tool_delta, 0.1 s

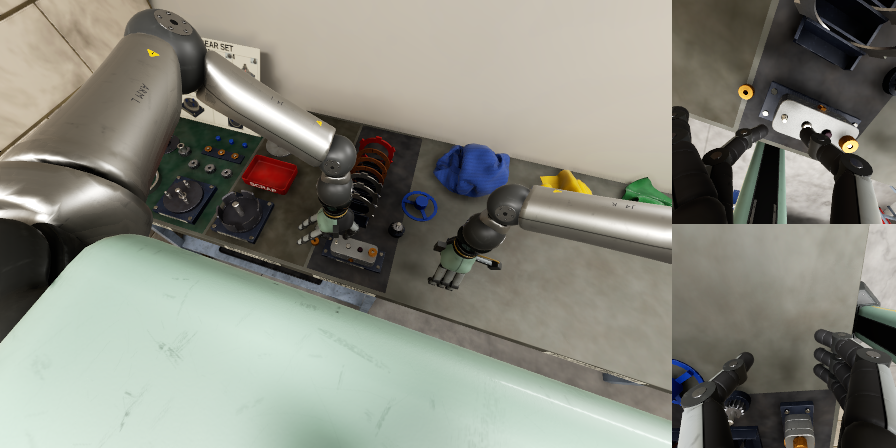R 298 708 234, 0 100 0, -32 0 -95, 70, tips 0 -45 145, 23 43 147, 0 43 147, -23 43 147. L -1 676 318, 1 100 0, 100 -1 1, 36, tips 0 28 145, 23 -101 130, 0 -26 147, -23 -102 130. Base. Head 19 62. Camera 1638, 0 88 47, 100 0 0

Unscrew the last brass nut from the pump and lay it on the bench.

R500500500500500500501t500500500i500500500m500500500r500500500 L490529502500500549501t500500500i500499499m500500500r500500499 B500500500
